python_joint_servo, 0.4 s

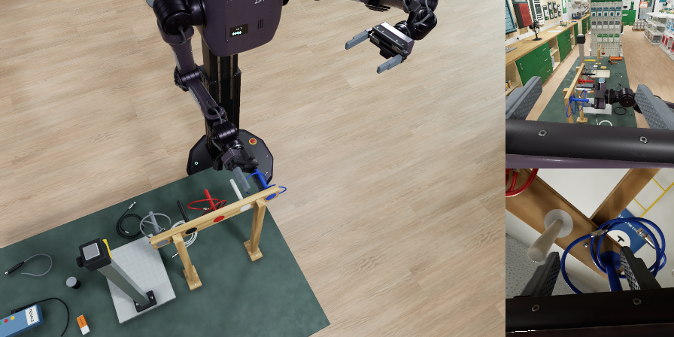R joints -7 -5 -1 115 1 -18 -50, 614 -204 1203, 100 0 -1, 0 71 -71, 69. L joints 53 67 -24 103 -48 50 -112, 504 167 1472, 14 -99 -7, -98 -13 -12, 110. Torso joints 915. Base. Camera 1031 -470 2174, -42 26 -87, 44 89 5
right.servo_j([-0.129, -0.090, -0.018, 2.007, 0.011, -0.310, -0.876])
right.gripper.move(0.069)
left.servo_j([0.927, 1.161, -0.417, 1.803, -0.837, 0.872, -1.961])
left.gripper.move(0.110)
torso.move(0.915)
base.move(0.000, 0.000, 0.000)

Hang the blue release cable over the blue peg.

right.servo_j([-0.393, -0.096, -0.039, 2.223, 0.004, -0.263, -0.886])
left.servo_j([0.928, 1.160, -0.420, 1.801, -0.838, 0.871, -1.963])
